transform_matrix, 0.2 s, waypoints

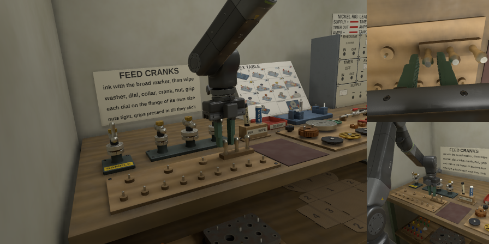R 568 103 918, 0 0 -100, 2 -100 0, 27. Camera 19 415 1129, 92 -32 -22, -35 -93 -8
matrix: 1.000 0.021 0.003 0.568 0.021 -1.000 -0.002 0.103 0.002 0.002 -1.000 0.918; gripper: 0.027

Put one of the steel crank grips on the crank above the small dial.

matrix: 1.000 0.021 0.003 0.568 0.021 -1.000 -0.002 0.103 0.003 0.002 -1.000 0.918; gripper: 0.009
